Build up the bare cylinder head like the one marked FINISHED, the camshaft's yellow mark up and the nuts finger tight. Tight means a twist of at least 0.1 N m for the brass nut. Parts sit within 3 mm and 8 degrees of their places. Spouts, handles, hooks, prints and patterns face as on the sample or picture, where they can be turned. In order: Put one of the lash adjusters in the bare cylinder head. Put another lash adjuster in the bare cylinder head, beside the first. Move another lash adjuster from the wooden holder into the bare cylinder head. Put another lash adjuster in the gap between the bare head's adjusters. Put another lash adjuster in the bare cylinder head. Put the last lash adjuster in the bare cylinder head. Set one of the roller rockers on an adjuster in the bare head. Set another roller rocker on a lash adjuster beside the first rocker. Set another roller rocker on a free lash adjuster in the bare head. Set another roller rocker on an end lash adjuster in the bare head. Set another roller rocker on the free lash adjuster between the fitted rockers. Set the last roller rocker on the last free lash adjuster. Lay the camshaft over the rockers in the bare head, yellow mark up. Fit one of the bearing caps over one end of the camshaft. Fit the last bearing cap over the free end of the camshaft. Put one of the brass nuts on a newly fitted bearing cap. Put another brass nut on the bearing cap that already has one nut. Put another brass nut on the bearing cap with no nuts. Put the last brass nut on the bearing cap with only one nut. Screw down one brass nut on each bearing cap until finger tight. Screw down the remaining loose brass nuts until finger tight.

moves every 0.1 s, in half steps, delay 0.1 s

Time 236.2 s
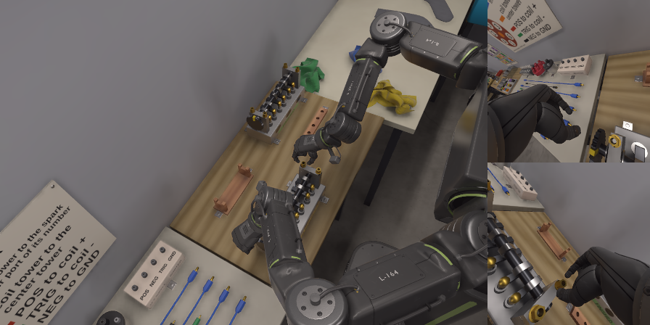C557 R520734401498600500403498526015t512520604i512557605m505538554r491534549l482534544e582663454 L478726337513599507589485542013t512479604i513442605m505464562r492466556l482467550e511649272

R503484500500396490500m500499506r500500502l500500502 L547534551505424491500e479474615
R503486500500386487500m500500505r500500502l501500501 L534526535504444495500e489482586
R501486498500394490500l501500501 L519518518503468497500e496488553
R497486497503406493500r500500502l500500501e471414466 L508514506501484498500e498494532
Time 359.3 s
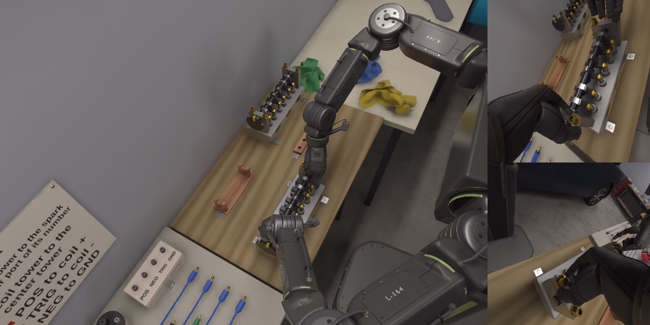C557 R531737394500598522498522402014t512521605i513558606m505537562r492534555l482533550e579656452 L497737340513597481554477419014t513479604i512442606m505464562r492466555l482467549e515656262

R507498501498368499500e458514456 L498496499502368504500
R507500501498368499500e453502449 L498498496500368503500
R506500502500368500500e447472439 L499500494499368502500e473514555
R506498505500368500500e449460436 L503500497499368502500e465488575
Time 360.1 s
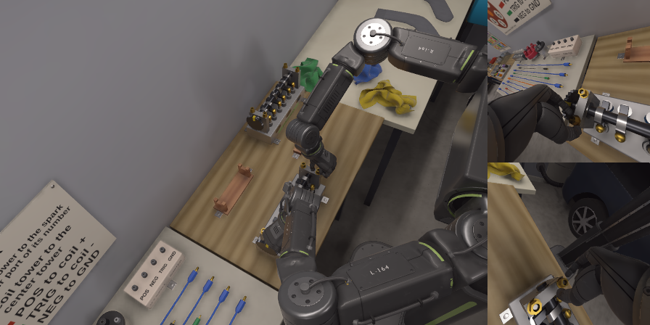C557 R531737394480598503597521486014t512521605i513558606m505537562r492534555l482533550e566654437 L497737339519598510588479543014t513479604i513443606m505464562r492466555l482467550e509655277

hold
hold
R503498500 L503500500
R503500500t500505500i500494500 L504502501t500495500i501506500
R503502500 L504504501e497494513
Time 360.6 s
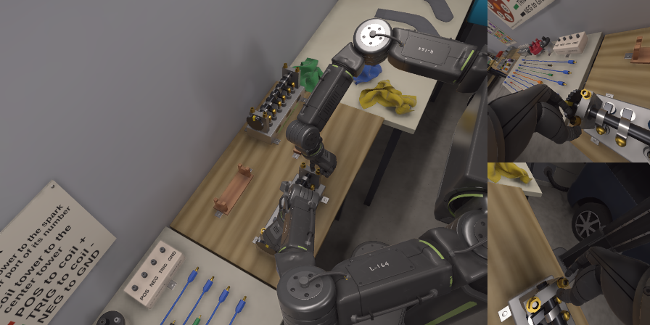C557 R531737394479598502597521489014t512521605i513558606m505537562r492534555l482533550e565654436 L497737339518598510586479547014t513479604i513443605m506464562r492466555l482467550e508654279

R504504498t500505500i500494500 L504504501i500506500e497490510
Rt500505500i501494500 Lt499496500i500506500
R503500500502506501500t500504500i501494500 L503500500500506500500t499496500i500506500
R503498500502514501500t500499500i501494500 L503498500500514500500t500496500i500502500
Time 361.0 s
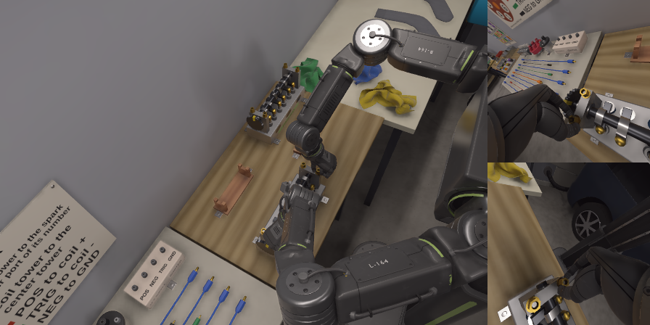C557 R531737394479598502597521489006t512526605i513551606m505537562r492534555l482533550e565654436 L497738339518598510586479547006t513475604i513449606m505464562r492466555l482467550e508653280

R503498500500530500500t501506498i501494498 L502500501500530500500t501495498i501507497
R503500500500546500500t502516494i503484493m500500498r500500498l500500498 L503500503500546500500t502485494i503516493m500500498r500500498l500500498
R501500498499566502500t503526489i504476487m500500497 L502500504500568500500t502476489i505525487m500500497l501500498
R500500497499586502500t504527488i505475487r500500497l501500498 L503498505500588500500t502475489i505525487r500500497
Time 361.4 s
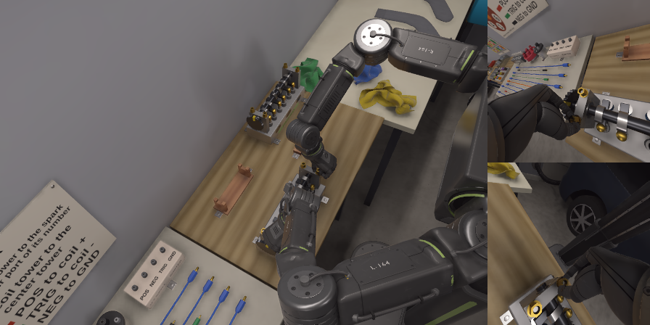C557 R532737394480598506594521475003t512527604i514549606m505537562r492534555l482533550e566655437 L497738339520598507592479533003t514473604i513451605m505464562r492466555l482467550e508653278

R500498497499600502500m500500497l501500498e523494532 L503498505500602500500i505524488m500500497l501499498e521514445
R498498499499608502500m500500497r500500498 L503498505500608500500m500500497r500500498e526524436
R498498499500610500500r499500498l500500498 L503498505501610498500r500500498l500500498e527526442
R498498499499612502500m500500497r499500498l500500498 L505500504503612500500m500500497r500500498l500500498
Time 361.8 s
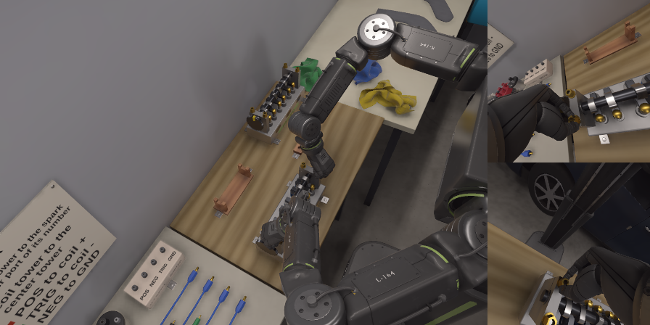C557 R531738394485598516567522429002t511528604i513548605m505537558r492534552l483533547e570654442 L497738340521598495596479479002t512472604i513452605m506463558r492466552l483467547e511654270

R497498500499610502500e524468525 L506500505503612500500e515506469
R499498502499610502500t506527488m500500498r500500498l500500498e520466519 L507500503500612500500m500500497r500500498l500500498e510504478
R499498502499610502500i505476488m500500498r500501498e522474520 L507500503500612500500
R499498502499610502500e525492526 L506500502501612498500e498506499
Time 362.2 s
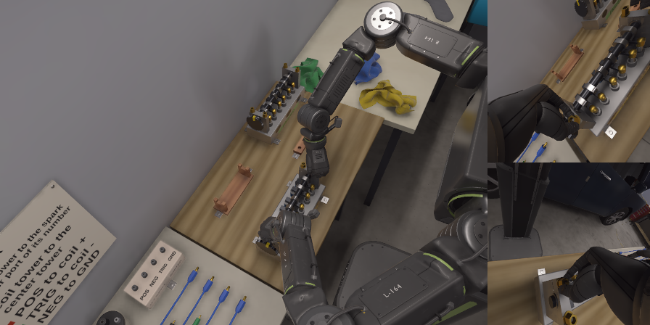C557 R531738393498598522509522403002t511528604i513548605m506537555r491534550l482533545e574649447 L497738340513598483562479424002t512472604i513452605m506463555r492466550l482467545e515656263

R500498503499610502500e527502527 L507500501501610498500m500499498r500499498l500499499
R500500503499610502500t505526488m500501498r500501498l500501499e524510525 L507500501501610498500
R500500503499612502500 L507500501501612498500
R500500503499612502500 L508500499500612500500
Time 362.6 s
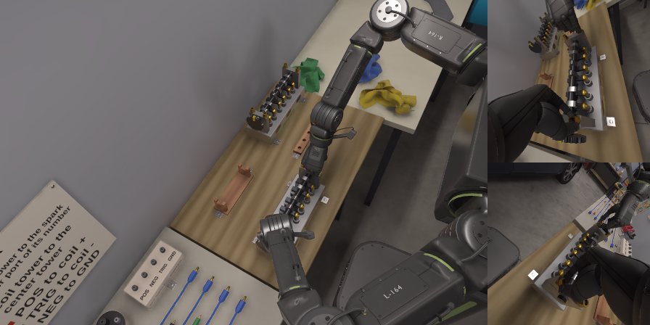C557 R531738394511598518448521417002t512528604i513548605m506537554r492535548l482533544e578648451 L497738340500598479502479402002t513472604i513452605m506463553r492466548l482466544e515656263

R500500503500612500500 L508500499500612500500
R499500504502612501500 L507500498498612499500
R501500506502612501500e498546499 L507500498500612497500
R502500504502612501500 L505500497500612497500e476508558
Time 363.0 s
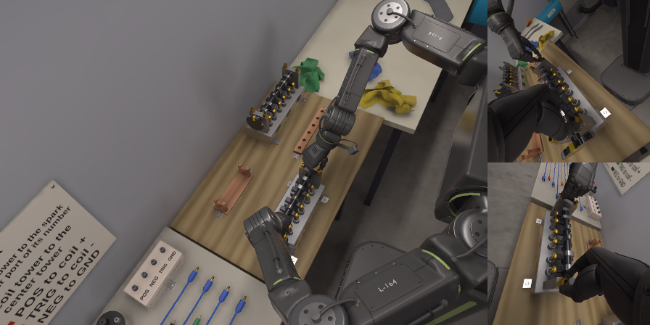C557 R531738394520598507408521467002t511528604i513548605m506538552r492535547l482534543e581654454 L498738340487598483442479422003t513473604i513452605m506462553r492466548l482466544e512658269

R503500505502612501500e476526478 L505500497498612499500e476496561
R505500504502612501500e464510465 L505500494498612499500
R505500504502612501500e449480451 L504500495497612500500e480486563
R506500502503610500500e441456437 L502500494498612499500e480474566
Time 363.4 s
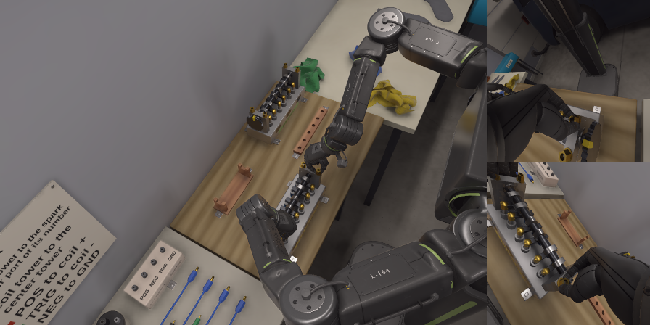C557 R531738394520598493407521530002t512528604i513548605m506538552r492535547l482534543e578659451 L498738340480598495406479475003t513473604i513453605m506462553r492466548l482466544e509659277

R506498502503606500500e441442429 L502500494500612500500e482466563
R506498502503596500500e451454437 L501498496500612500500e488462565
R506498502503582500500t507525488i505475487r500501500l500501499e463470447 L501498496499592502500e492464555
R504498501501568498500e473478457 L500498497499558502500
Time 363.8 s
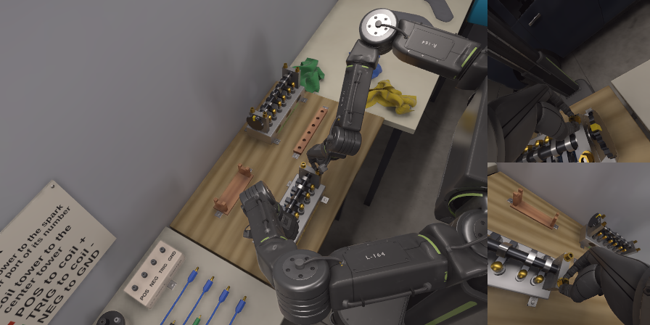C557 R531738395511598483442521579002t511528604i513548605m506538552r492535547l482534543e569651441 L498738340481598509410479538003t513473604i513453605m506462553r492466548l482466544e506653287

R504498501501550498500
R503498500
hold
hold
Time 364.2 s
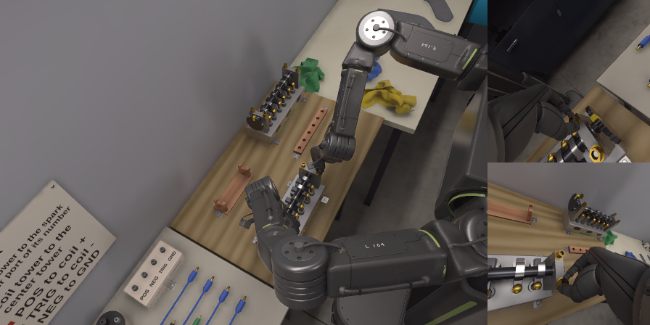C557 R531738395505598480471521594002t513528604i514548605m506538552r492536547l481535543e566648436 L498738339484598513423479560003t513473604i513453605m506462553r492466548l482466544e505650291

hold
Rt504520492i503481491 Lt502480492i504518492r500499500l500499499
R501496498t501507498i501493498 L501496498t500493498i501506498l500499500
R501494498t500499500i499500500 Lt500501500i500499500r500501500l500500501
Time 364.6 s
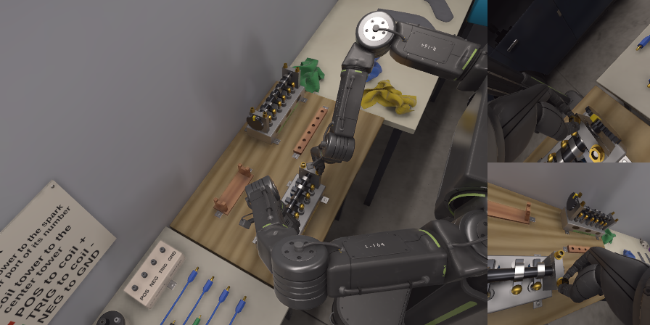C557 R531738395505598481472520594003t513528604i514548605m506538552r492536547l481535543e565648436 L498738339484598513423479560003t513473604i513452605m506462553r492465548l482466543e505650291

R500494500500494500500t500499500i499501500 L503494500500494500500t500501500i500499500r500501500l500501501
R500494500503460503500t500498500i499501500e505482504 L503494503500460500500t500502500i500499500l500501500
R501496498506422502500t501498499i500502499 L505496504500422500500t500502500i500499500
R501498496507392503500t500495499i499506499m500500501r500499501l500500501e520482524 L505498504500396500500t500505500i499495500m500500501r500500501l500500501e502508468
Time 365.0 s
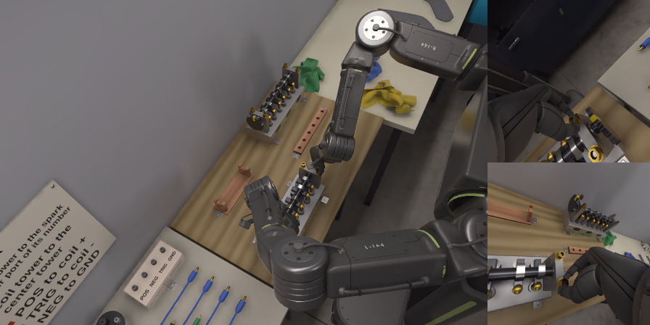C557 R531737395506598481466520592006t513526604i514551606m506538552r492536547l481535543e566647436 L498737339483598512419479555006t513474604i513449606m506462553r492466548l481466544e506650290

R501498496508382506500t500494500i499507499m500497503r500499504e530492542 L505498504500386500500i499492499m500500502
R503500497507378508500t500496501m500500505r500499503l501498504e541510557 L503498505500382500500i499494499m500501506r500499504l501501504e510514449
R504500498504378508500t500499501m500498507r500499506l501497504e553522568 L502498507500382500500i500497500m500501504r500500504
R504500498502378510500m500500505l501498505e562530573 L501498506500382500500m500501506l500500503e517522434
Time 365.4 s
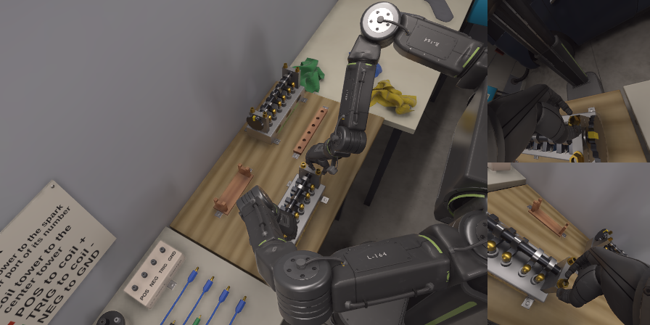C557 R530737394513599492416515552014t513520604i512557605m506536555r492535550l481535544e570645441 L498737340479598499402479495014t513479604i512443605m506463555r492466549l482466545e507651283

R504498498500378510500m500500504r500499504l500500503e567532573 L499498504500382500500m500500504l500500502
R504498498498378512500m500501503l500500502e560516559 L500498503500382500500m499500504r500500502
R506500499497380510500m500500502e545504539 L500498503502384501500l500500501e520510447
R504500501495394509500m499500502r500500501l500500501e528488523 L500498503502396501500l500500501
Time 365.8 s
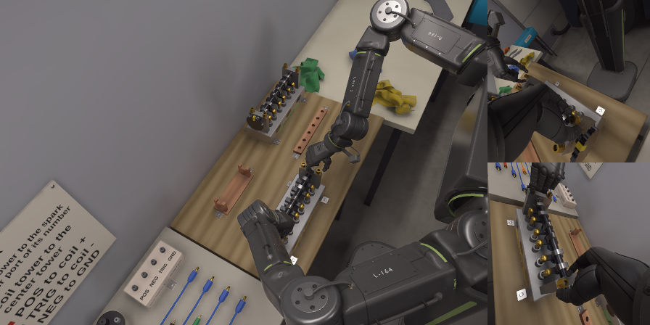C557 R531737394510599502402510483014t513521605i512558605m506536561r492534555l482533549e580649453 L498737340485598485429479433014t513479604i513442605m506464561r492466553l482467548e510653273

R503498500494408508500e503472497 L500498503503410500500m500500501r500500502e516512461
R503498497493420505500e467430458 L499498502501422498500l501501501e514512470
R499496502495444506500 L500498500501444498500
hold
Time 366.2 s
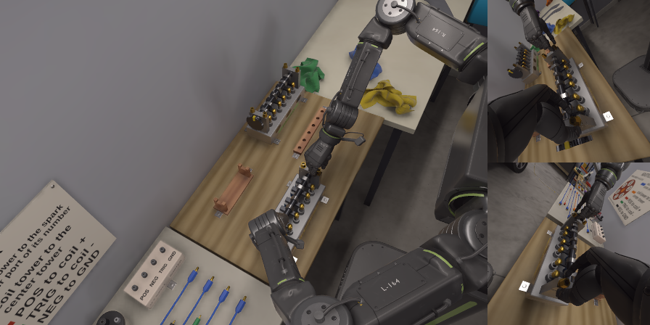C557 R532737393505600504429506430014t513521605i512558605m505536562r492534555l482533550e581645453 L497737340495598479477479405014t513479604i513442605m505464562r492466555l482467550e513655266

hold
hold
hold
hold
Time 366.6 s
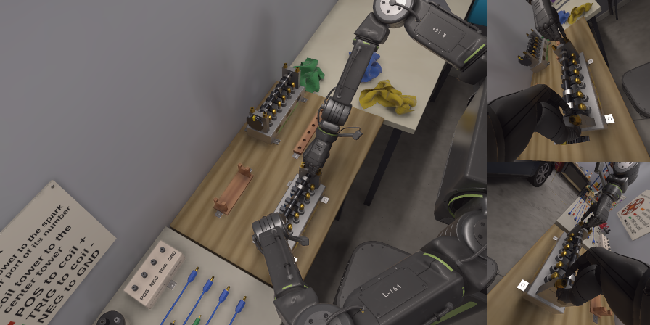C557 R530737394502600503438503422014t513521605i512558605m505536562r492534556l482533550e578638448 L497737340498598479490479403014t513479604i513442605m505464562r492466555l482468550e514655264

R504500498
L503500500
R504502495
R505502497
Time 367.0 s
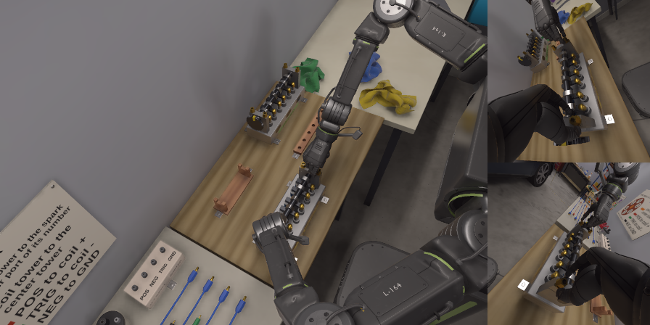C557 R531737394502600503438503422014t513521605i512558605m505536562r492534556l482533550e578638448 L497737340498598479489479403014t513479604i513442605m505464562r492466555l482468550e514655264

hold
hold
hold
L503500500499498502500t500499500i500502500
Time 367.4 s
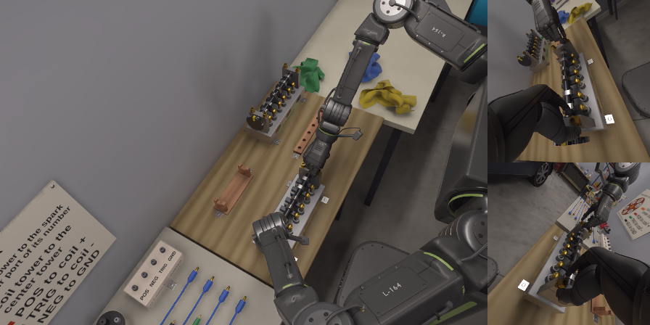C557 R531737394502600503438504422014t513521605i512558605m505536562r492534556l482533550e578639449 L497737340498598479489479403014t513479604i513442605m505464562r492466555l482468550e514655264

L503502500t500496500i500505500
L503502500i500505500
R504500498 Lt500496500i500506500
L503500500502508501500t500496500i501506500
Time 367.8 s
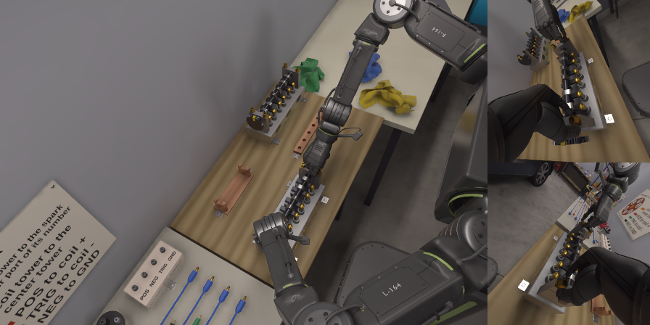C557 R531737394502600503438504422014t513521605i512558605m505536562r492534556l482533550e578639449 L497738340498598479490479403009t513477604i513446606m505464562r492466555l482468550e514655264

L503500500502520501500i501506500
L504500501500536500500t500496500i501506500
L504500501499550502500t500496499i501506498
L506500499500570500500t501486496i502515494m500500498r500500498l500499499
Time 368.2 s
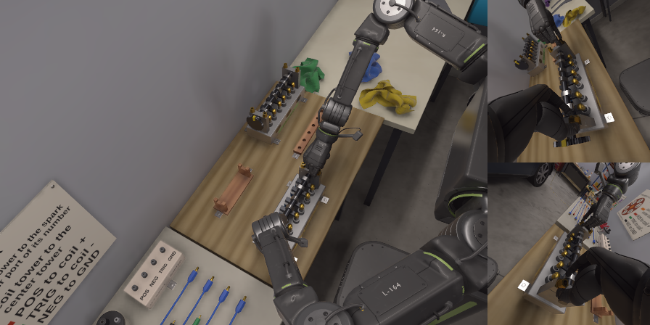C557 R531737394502600503438503422014t513521605i512558605m505536562r492534556l482533550e578639449 L497738340495598480481479404005t513474605i513450606m505464562r492466555l482468550e514656265

L507500498500582500500t502477490i504523488m500500497l500500498
L506498499500578500500t502475489i505525487r500500497e485506531
L504498498500564500500t502474488i505525487m500500497l500500498
L504498498500554500500m500500497r499500498l501500498
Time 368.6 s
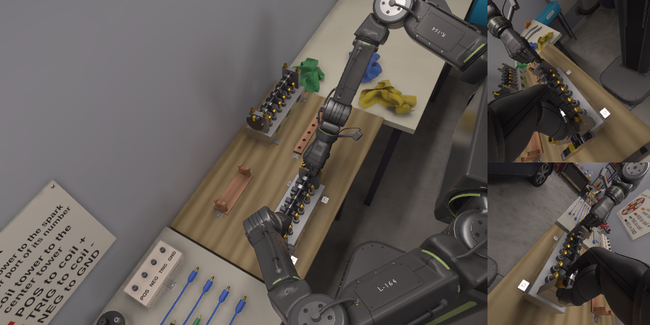C557 R531737394502600503438503422014t513521605i512558605m505536562r492534556l482533550e578639449 L498738340487598483442479421002t513473604i514452605m505464560r492466553l482467548e512658269

L504498498500548500500r499500498
L504498498499548502500m500500497r500500498l501500498
L504498498499544502500
L504498498497530500500m500500497r500500498l500500498
